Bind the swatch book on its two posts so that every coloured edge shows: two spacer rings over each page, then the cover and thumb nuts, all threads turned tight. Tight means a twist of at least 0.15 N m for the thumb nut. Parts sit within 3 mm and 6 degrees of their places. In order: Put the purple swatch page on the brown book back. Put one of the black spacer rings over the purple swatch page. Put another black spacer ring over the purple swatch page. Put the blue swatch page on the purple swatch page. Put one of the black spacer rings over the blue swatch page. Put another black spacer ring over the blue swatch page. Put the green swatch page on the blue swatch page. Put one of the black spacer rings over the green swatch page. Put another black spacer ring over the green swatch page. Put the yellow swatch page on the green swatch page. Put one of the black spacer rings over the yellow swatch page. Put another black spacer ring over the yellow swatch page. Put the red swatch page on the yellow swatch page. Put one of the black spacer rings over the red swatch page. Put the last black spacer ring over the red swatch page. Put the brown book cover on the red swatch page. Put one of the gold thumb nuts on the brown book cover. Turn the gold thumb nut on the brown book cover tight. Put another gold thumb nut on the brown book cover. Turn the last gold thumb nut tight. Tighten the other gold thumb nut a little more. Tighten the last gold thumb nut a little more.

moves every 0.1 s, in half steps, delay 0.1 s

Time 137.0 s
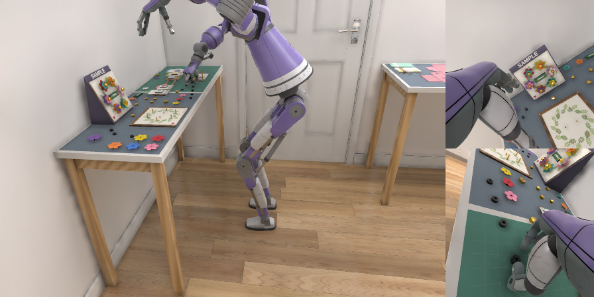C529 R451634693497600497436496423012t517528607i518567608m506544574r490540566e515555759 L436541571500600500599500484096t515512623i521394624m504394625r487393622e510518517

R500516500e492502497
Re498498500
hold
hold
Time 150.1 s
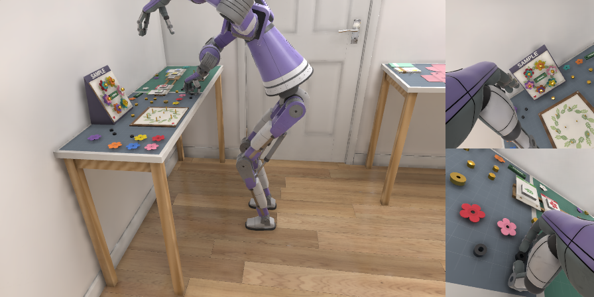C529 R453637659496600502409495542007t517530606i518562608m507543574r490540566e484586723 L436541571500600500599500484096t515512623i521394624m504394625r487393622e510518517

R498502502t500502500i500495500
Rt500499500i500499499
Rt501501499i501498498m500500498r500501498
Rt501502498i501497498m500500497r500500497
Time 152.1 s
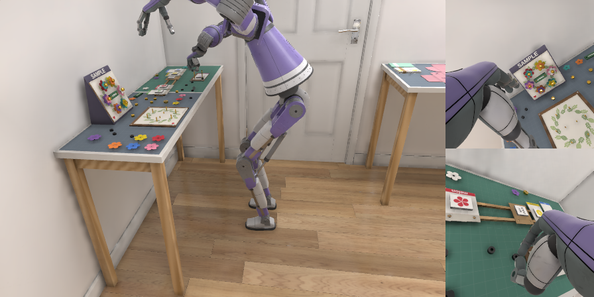C529 R453616703497600503432495573000t518536605i519553606m507544564r489542557e503565751 L436541571500600500599500484096t515512623i521394624m504394625r487393622e510518517

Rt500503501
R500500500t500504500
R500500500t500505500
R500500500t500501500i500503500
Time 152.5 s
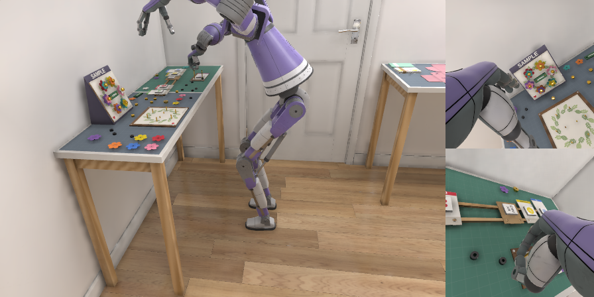C529 R453616711497600503436495577000t518539606i519552608m506543574r490540566e508562755 L436541570500600500599500484096t515512623i521394624m504394625r487393622e510518517

R485498488500494500500t500494500i499508499
R465496470500488500500t500488501i498513499
R455492445500480500500t499488500
R460488419500472500500
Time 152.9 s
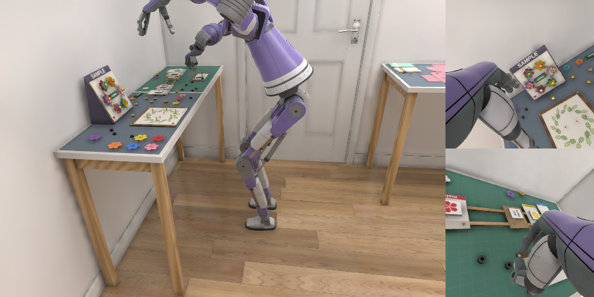C529 R450615708497600503433495574002t518535607i518560608m506543574r490540566e505563753 L436541571500600500599500484096t515512623i521394624m504394625r487393622e510518517

R499492411500468500500t500497499e451512467
R545502416500466500500i500501500e472514477
R565532436500468502500e499524490
R557568454500468500500e515536495
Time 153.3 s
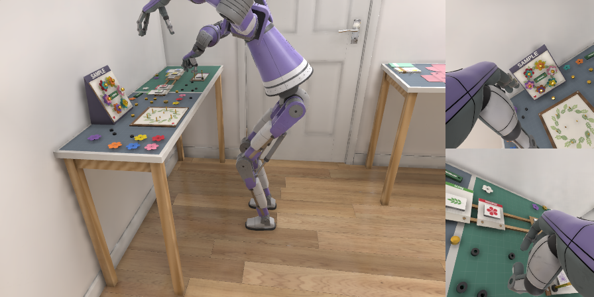C529 R451615690496600503417495556012t517527606i517566608m506543574r490540566e496566747 L436541570500600500599500484096t515512623i521394624m504394625r487393622e510518517

R537580474500474500500e522534498
R517570490500486500500e520528502
R506546497498494500500e512516501
hold
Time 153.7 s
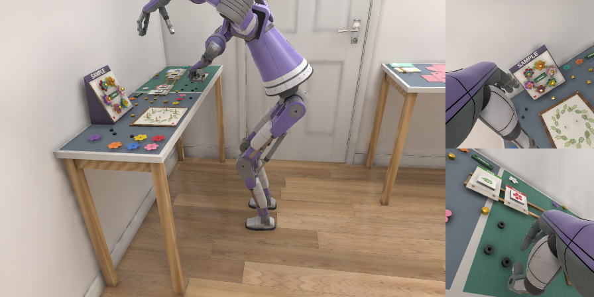C529 R458630685496600503410495542013t517527606i517567608m506543574r490540566e499573746 L436541571500600500599500484096t515512623i521394624m504394625r487393622e510518517

hold
R498500502500500500500
hold
R500500500
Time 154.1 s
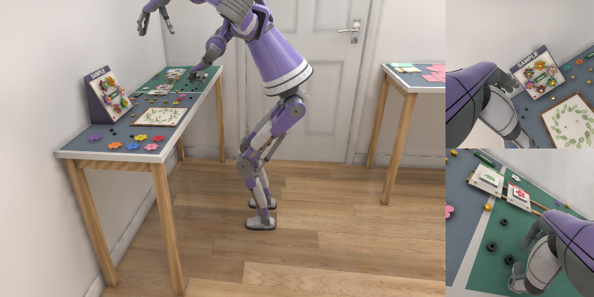C529 R458631685496600502409495542013t517527606i517567608m506543574r490540566e500573746 L436541571500600500599500484096t515512623i521394624m504394625r487393622e510518517

R498508496
R493522489
R493530491
R496528496
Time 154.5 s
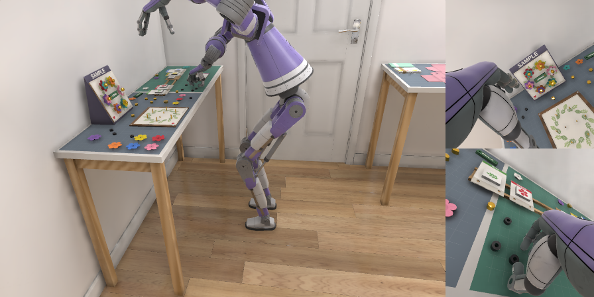C529 R457634683496600502409495542013t517527606i517567608m506543574r490540566e499575745 L436541571500600500599500484096t515512623i521394624m504394625r487393622e510518517

R500520500
hold
R500502500
hold
Rt500501501i500499500
Rt500504501i500495500
hold
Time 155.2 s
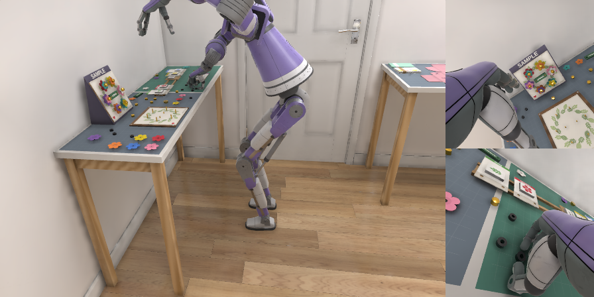C529 R457637683496600502409495542012t517528606i517567608m506543574r490540566e499577744 L436541571500600500599500484096t515512623i521394624m504394625r487393622e510518517

Rt501504500i501495500
Ri501495500
Ri501495500
Rt500502500i500495500
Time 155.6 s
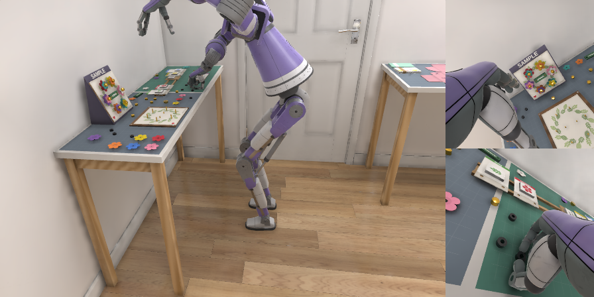C529 R457637683496600502409495542005t518532606i518561608m506543574r490540566e499577744 L436541571500600500599500484096t515512623i521394624m504394625r487393622e510518517

Rt500499500i500499499
Rt500502499i500498498m500500498r500500498
Rm501500497r500500497
Rt500503499i500496499
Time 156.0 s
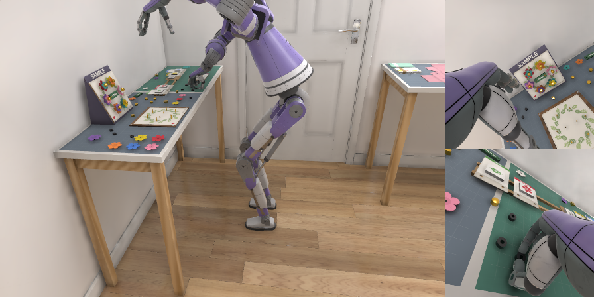C529 R457637683496600502409495542004t518532606i518559607m506543574r490540566e499577744 L436541571500600500599500484096t515512623i521394624m504394625r487393622e510518517

Ri501496499m500500497r500500497
Rt500502499m500500497r500500497
Rm500500497r500500497
Rm500500497r500500497
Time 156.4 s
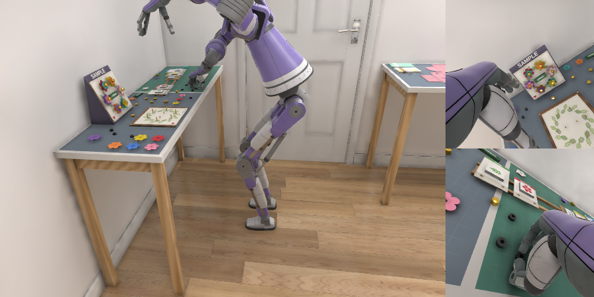C529 R457637683496600502409495542003t518533606i519559608m506543570r490540562e499577744 L436541571500600500599500484096t515512623i521394624m504394625r487393622e510518517

hold
R500500500i500495498m500500497r500501498
R498496500
R498492500
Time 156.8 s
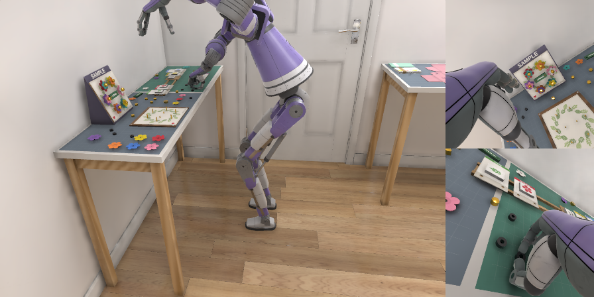C529 R457637683496600502409495542003t518533606i518559608m506543566r490540559e499577744 L436541571500600500599500484096t515512623i521394624m504394625r487393622e510518517

R500488500m500501499r499501499
R500484500
R500482500
R500484500
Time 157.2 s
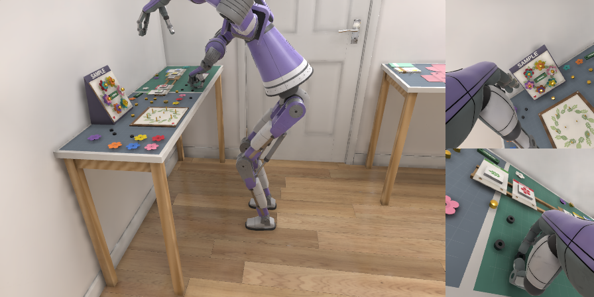C529 R457634683495600502409495542003t518533606i518559608m507544564r490542558e499576744 L436541571500600500599500484096t515512623i521394624m504394625r487393622e510518517

R500488500
R500492500
R500496500
hold
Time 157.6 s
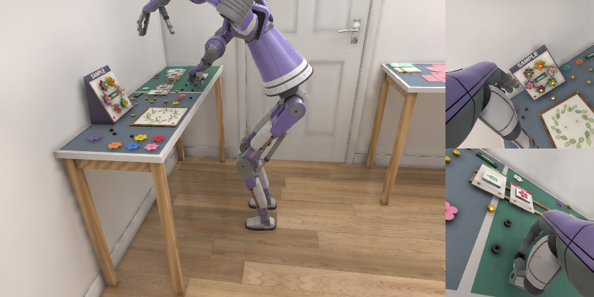C529 R457632683496600502409495542003t518533606i518559608m506544564r489542557e499575745 L436541571500600500599500484096t515512623i521394624m504394625r487393622e510518517

hold
R500480500500504500500e490488499
R498456504500510500500
R487430513500518500500
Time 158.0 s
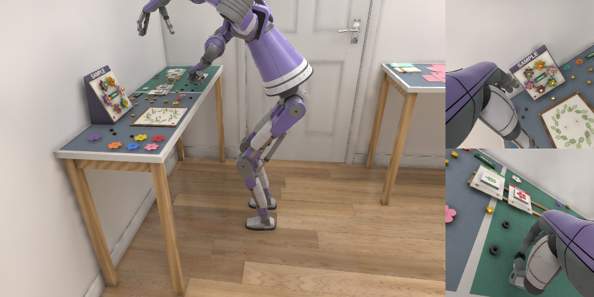C529 R457629683495600502410495544003t518533606i518559608m506544564r489542557e498574745 L436541571500600500599500484096t515512623i521394624m504394625r487393622e510518517

R477420528500524500500
R457430550500528500500
R443454570502530498500e506460521
R443480589502530498500e519464526
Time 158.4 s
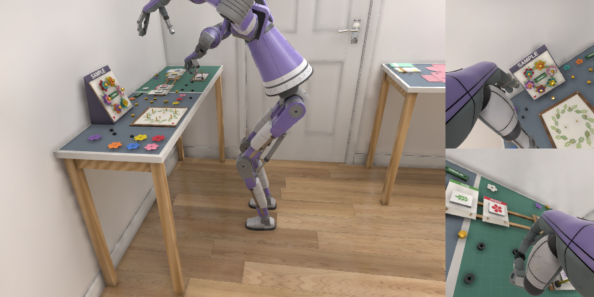C529 R452615689496600502418495557003t518533606i518559608m506544564r489542557e496568746 L436541570500600500599500484096t515512623i521394624m504394625r487393622e510518517

R454494598500530500500e533472530
R483504603500528502500e551480535
R511504606500528502500e566480539
R538508604500528500500e577478538
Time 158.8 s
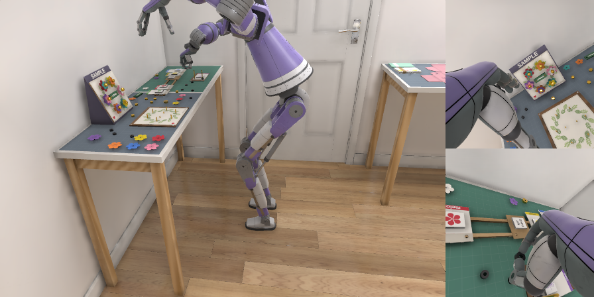C529 R443613711497600503433495574003t518533606i518559608m506544564r489542557e502562752 L435541571500600500599500484096t515512623i521394624m504394625r487393622e510518517

R551510594500528500500
R545518569502520500500
R531526547502510500500
R516520524
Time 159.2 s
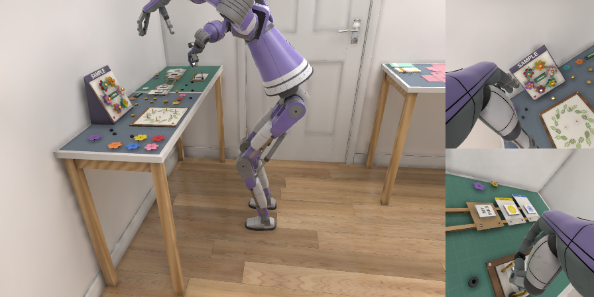C529 R452616729497600504447495585003t518533606i518559608m506544564r489542557e517558759 L436541571500600500599500484096t515512623i521394624m504394625r487393622e510518517

R505508509500502500500
R500500500
hold
hold
R496504498
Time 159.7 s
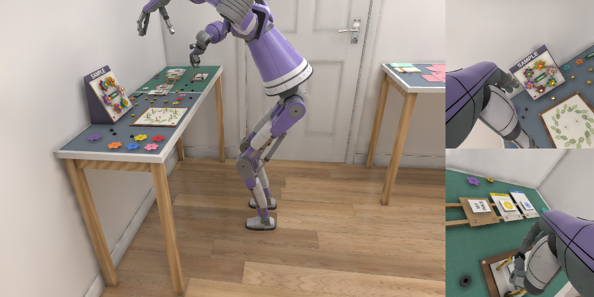C529 R453618731497600504448495585003t518533606i518559608m506544564r489542557e521558760 L436541571500600500599500484096t515512623i521394624m504394625r487393622e510518517

R494506495498500502500
R493508493
R493508493
R494508495498500500500
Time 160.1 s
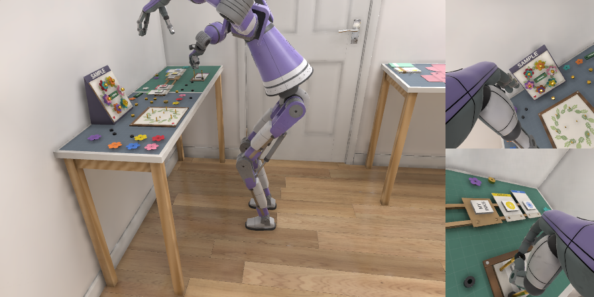C529 R452619730497600503448496585003t518533606i518559608m506544564r489542557e520558760 L436541571500600500599500484096t515512623i521394624m504394625r487393622e510518517

R498506500
R500504504
R500504504
R500504504
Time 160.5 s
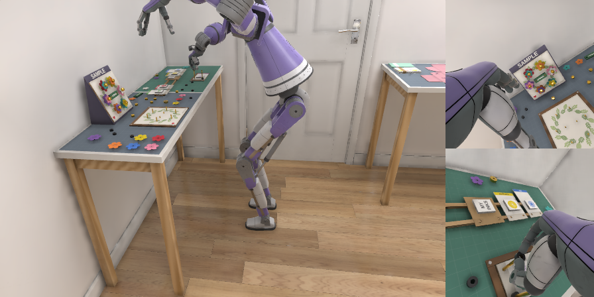C529 R452620730497600502448496585003t518533606i518559608m506544564r489542557e519559759 L436541571500600500599500484096t515512623i521394624m504394625r487393622e510518517

R500506504
R500506504
R500506502
R500506500
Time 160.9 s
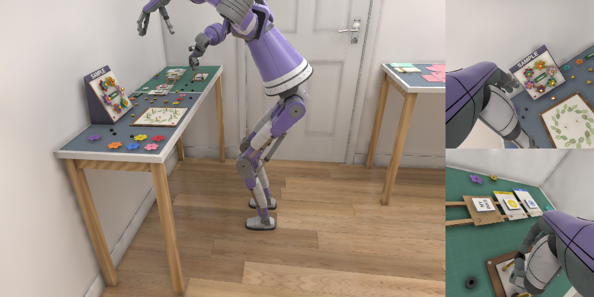C529 R451621731497600502448496585003t518533606i518559608m506544564r489542557e520559759 L436541571500600500599500484096t515512623i521394624m504394625r487393622e510518517

R500508500
R500512498
R500512498
R500512498
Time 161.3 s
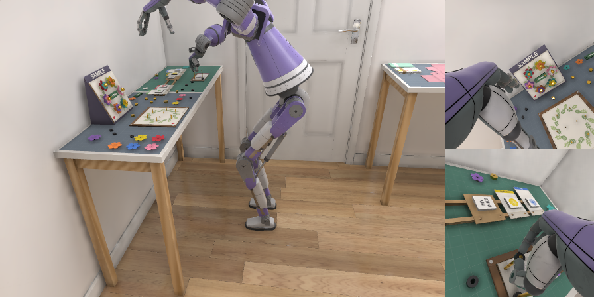C529 R451623730497600502448496585003t518533606i518559608m506544564r489542557e519560759 L436541571500600500599500484096t515512623i521394624m504394625r487393622e510518517

R500512500
R500512500t498502499i501495497r500501500
R500512500
R500512500
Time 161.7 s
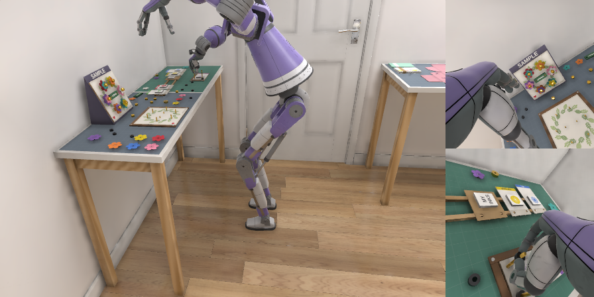C529 R451626730497600502448496585003t517533606i518559608m506544564r489542557e519561759 L436541571500600500599500484096t515512623i521394624m504394625r487393622e510518517

R500512500
R500512500
R500512500
R500512500
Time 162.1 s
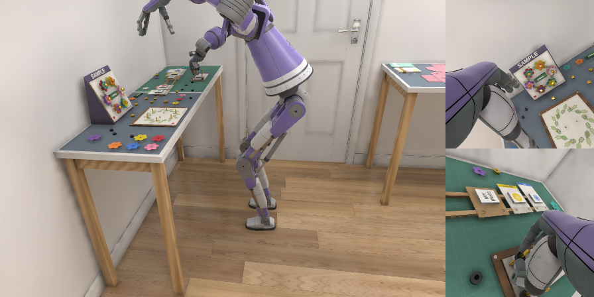C529 R451628730497600502448496585003t517533606i518559608m506544564r489543557e519562758 L436541571500600500599500484096t515512623i521394624m504394625r487393622e510518517

R500512500
R500512500
R500512500
R500512500
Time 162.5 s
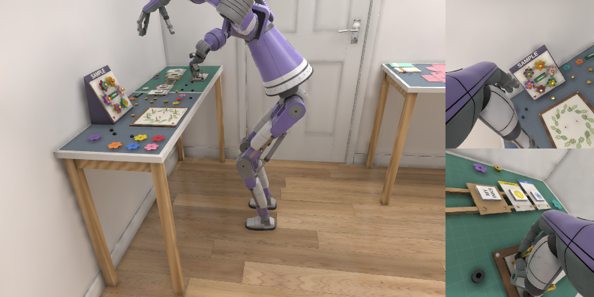C529 R451631730497600502448496585003t516533606i518559608m506544564r489543557e519563758 L436541571500600500599500484096t515512623i521394624m504394625r487393622e510518517

R500512500
R500512500
R500510500e496498500
R500510500
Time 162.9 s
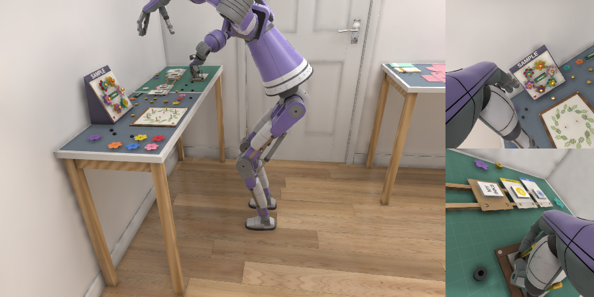C529 R451634730497600502448496585003t516533606i518559608m506544564r489543557e518564758 L436541571500600500599500484096t515512623i521394624m504394625r487393622e510518517

R500512500
R502514498
hold
R500500500
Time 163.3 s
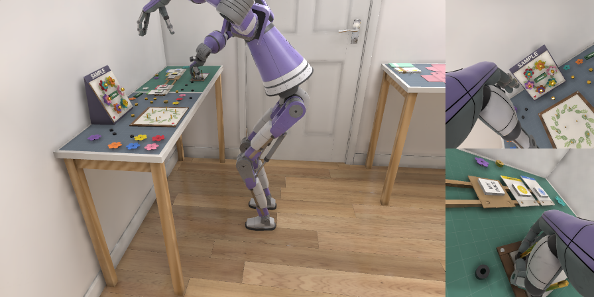C529 R451635730496600502448496585003t516533606i518559608m506544564r489543557e518565757 L436541571500600500599500484096t515512623i521394624m504394625r487393622e510518517

hold
Rt501502499i501495498
hold
hold
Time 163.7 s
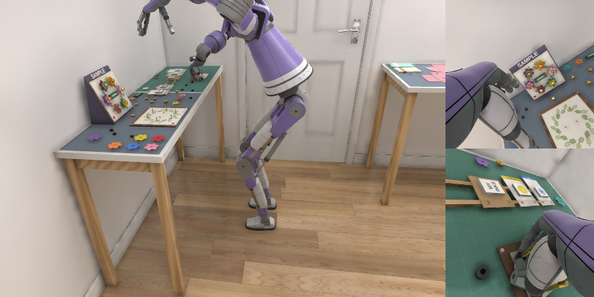C529 R451635730497600502448496585003t517533606i518559608m506544564r489543557e518565757 L436541571500600500599500484096t515512623i521394624m504394625r487393622e510518517

R500500500
hold
Rt500501500i501497499
Rt500501500i500499500
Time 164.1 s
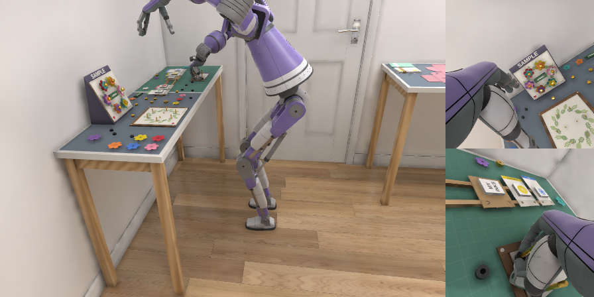C529 R451635730497600502448496585003t517533606i518559608m506544564r489543557e518564757 L436541571500600500599500484096t515512623i521394624m504394625r487393622e510518517

Rt500499500i500501500
R500500500t500498500i500502500
Rt500497500i500502500
Rt500497500i500503500
Rt500493500i499508500m500499503r500499502
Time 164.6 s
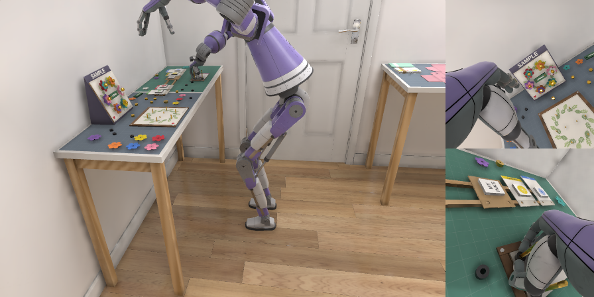C529 R451635730497600502448496585007t517531606i518561608m506544564r489543557e518564757 L436541571500600500599500484096t515512623i521394624m504394625r487393622e510518517

Rt499489501i498513500m500500506r500499505
Rt497488501i497514499m500500506r500499505
Rt498491501i498509499m500500506r500499505
Rt499493500r501499504
